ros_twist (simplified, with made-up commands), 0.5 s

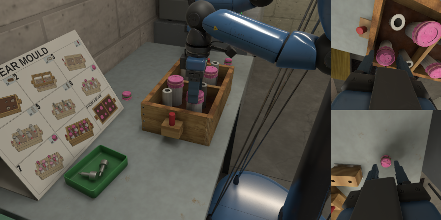R 479 -397 51, 0 0 -100, 1 -100 0, 47. L 308 171 141, 0 0 -100, 13 -99 0, 65. Base. Camera 128 869 555, 30 -77 -55, -93 -37 0

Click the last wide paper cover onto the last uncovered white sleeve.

right_twist: {linear: {x: 0.000, y: 0.000, z: 0.000}, angular: {x: 0.00, y: 0.00, z: 0.00}}
right_gripper: {position: 0.047}
left_twist: {linear: {x: 0.001, y: 0.000, z: 0.032}, angular: {x: 0.00, y: 0.00, z: 0.00}}
left_gripper: {position: 0.065}
cmd_vel: {linear: {x: 0.000, y: 0.000}, angular: {z: 0.000}}
